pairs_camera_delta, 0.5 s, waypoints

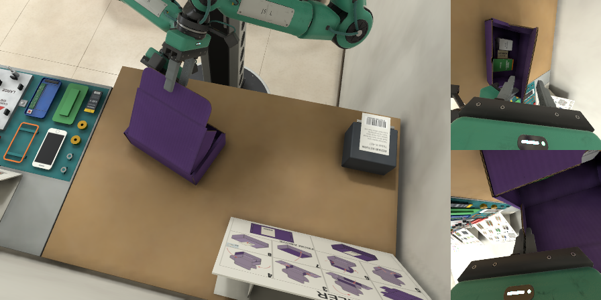R -214 -136 851, -57 82 7, 76 56 -34, 2. L -114 -156 758, -33 79 52, -44 35 -82, 48. Base. Camera 876, -2 -38 -93

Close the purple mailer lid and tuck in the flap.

R: position x=-1 y=+1 z=+1 rotation rx=+0.3 ry=+0.2 rz=+0.2 grip=-1 | L: position x=-3 y=-1 z=+1 rotation rx=+0.4 ry=-0.3 rz=+0.7 grip=-48 | base forward=+0 left=+0 turn_left=+0.0
